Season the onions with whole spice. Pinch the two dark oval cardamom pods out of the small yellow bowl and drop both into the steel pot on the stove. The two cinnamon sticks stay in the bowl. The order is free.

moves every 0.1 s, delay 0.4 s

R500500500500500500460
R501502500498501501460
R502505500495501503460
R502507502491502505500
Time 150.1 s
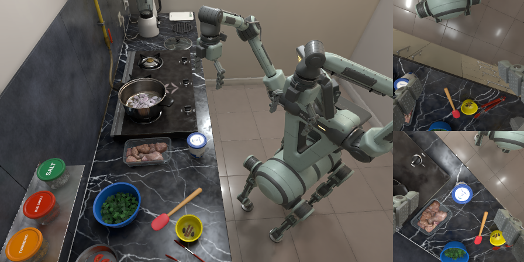C548 R511646446500600500559500420116e555625507 L573646388500600500559500420116e651614370

R502510502487503507500
R503511501485503508460
R503512501485503508460
R503512501484503508460
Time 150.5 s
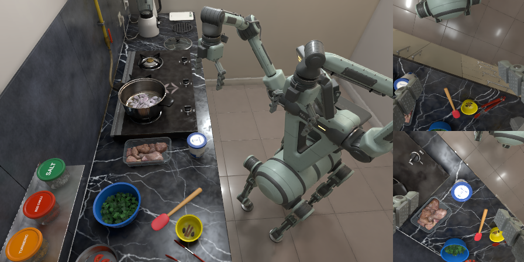C548 R511648446495600493558497419113e556626513 L573646388500600500559500420116e650614370

R502511501483502508460
R502511502484501508460
R502511502484501508500
R501510501484500507500
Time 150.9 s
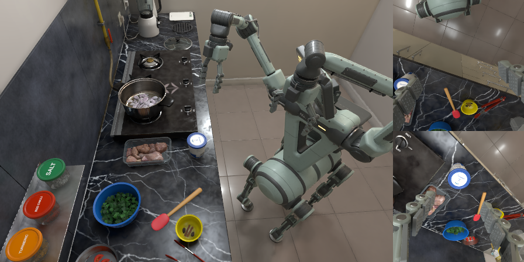C548 R512654446481594470555485418061e558636532 L573646388500600500559500420116e651614370

R500509501484499507500
R500509501484498508500
R500509500484498508500
R498508500484497507500
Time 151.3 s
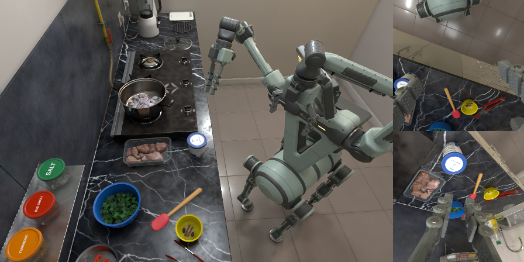C548 R513658447470582451556474422021e558648544 L573646388500600500559500420116e651614370

R497507499484495507500
R497506499485494508500
R496506498485494508500
R495505497486492507500
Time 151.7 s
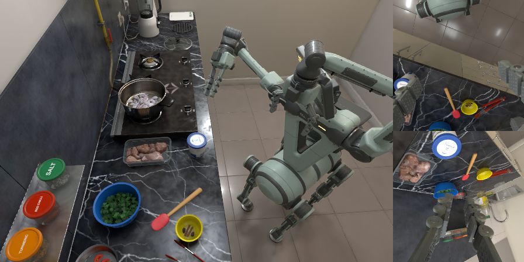C548 R513662447463563432562463431021e553672554 L573646388500600500559500420116e651614370

R493504495487491507500
R492504492488489508500e499542486
R491503489490487508500e499530487
R488502484494486508500e496513491
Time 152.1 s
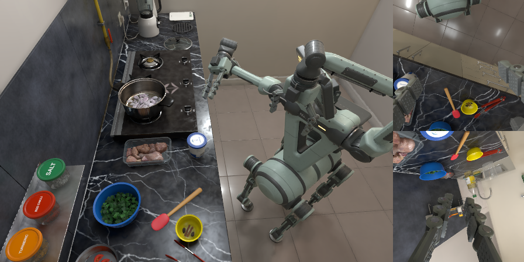C548 R512664446463540416573457448021e546702552 L573646388500600500559500420116e651614370

R487502478497485508500
R489502477500487506500e493477502
R492502480503491504500e495466507
R494502483504494504500e496465506
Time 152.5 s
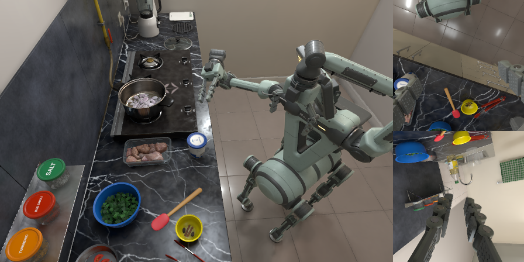C548 R508666442476521405586459470021e544722545 L573646388500600500559500420116e651614370

R493502484504495503500e492475498
R492503483505495502500e482494481
R492505477508495503500e469510457
R493506470511495503500e466507448
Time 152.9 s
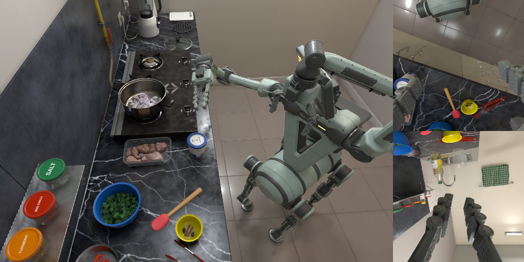C548 R503667432492521403593467485021e541713545 L573646388500600500559500420116e651614370

R494508465513496503500
R494510461515497503500
R494513458517499503500
R495516456518501503500
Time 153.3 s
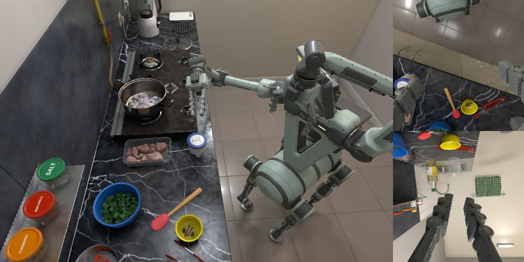C548 R500669423499531405596473491021e533710536 L573646388500600500559500420116e651614370

R497518456518502503500
R498519455518504503500
R498521455518505503500e495475453 Le501500500
R498523454517506502500e499476453 Le501500500
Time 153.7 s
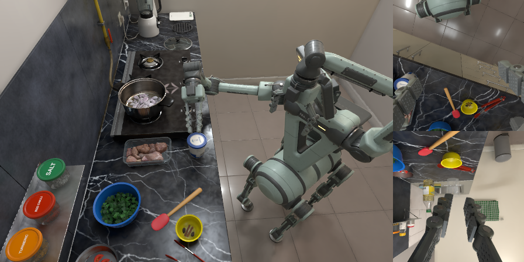C548 R497674405502553415597479489021e520706512 L573646388500600500560500420116e651614370

R499524454516507502500e503479449
R500526454515507503500
R499527455514508503500
R499529455512508502500
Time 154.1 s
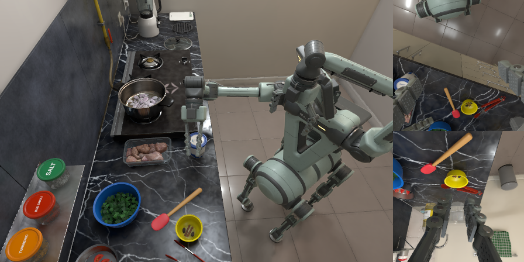C548 R495684382495577436597488478021e515692483 L573646388500600500560500420116e651614370

R500530455510507502500
R499532456508507502500
R498531459506506501500
R498529464504505500500
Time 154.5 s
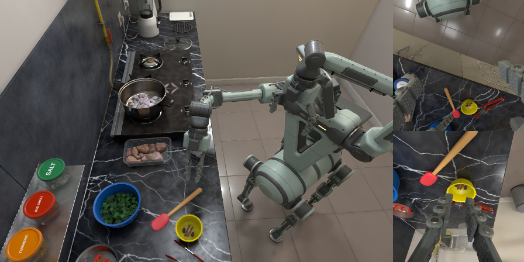C548 R495695362487589456594497466021e520685459 L573646388500600500559500420116e651614370

R498525470501504500500
R497520478
R497514486
R498508493
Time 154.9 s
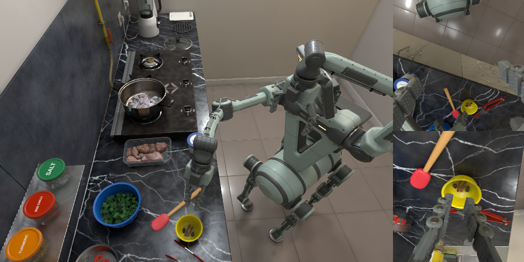C548 R494706346483593467591503459021e527684443 L573646388500600500559500420116e651614370

hold
hold
hold
hold
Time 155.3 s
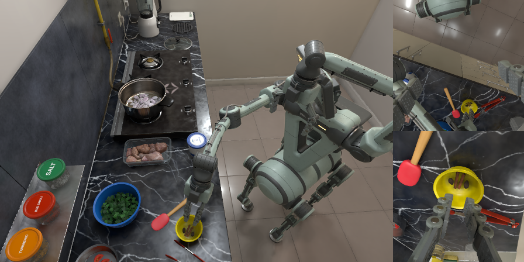C548 R494714337482593468590503457021e535684432 L573646388500600500559500420116e651614370

R499506497498505498508
R498513494497510497500
R498519492497513496500
R498521492497515495500
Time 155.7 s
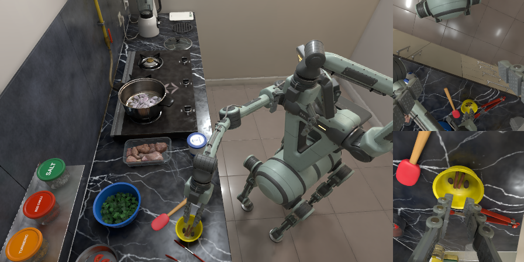C548 R493714337481593468590503457021e534684432 L573646388500600500559500420116e651614370

R498519495498513496500
R499516497498509497500
R499513498
R499510499500502500500
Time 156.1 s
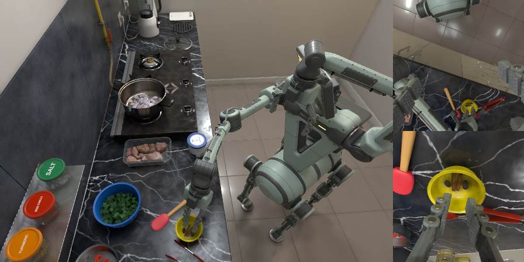C548 R493720334481592467582497443029e535687431 L573646388500600500559500420116e651614370

hold
hold
R500500500
hold
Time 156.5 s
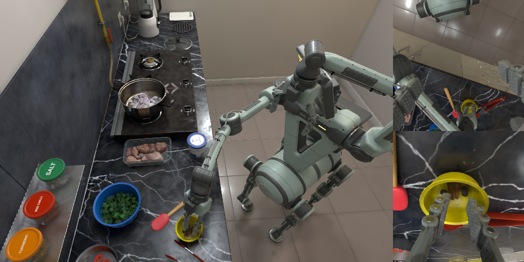C548 R492727333481592467575492434029e536691429 L573646388500600500559500420116e651614370

R500501500
R501502500501500501500
R501504499501500502500
R501505499
R500504500
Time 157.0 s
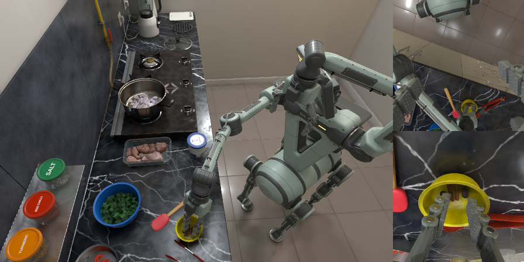C548 R492728333480592468574493434029e536692429 L573646388500600500559500420116e651614370

R498502502
R496502503
hold
R499501501
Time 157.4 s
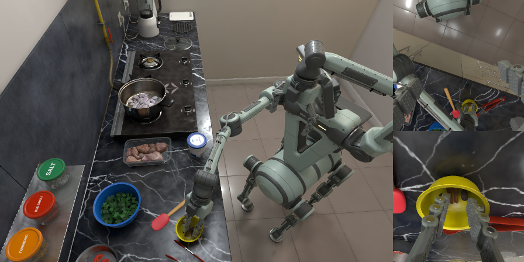C548 R492729333479592468574495433029e536692429 L573646388500600500559500420116e651614370

R500501500501500500488
hold
R500501500
hold
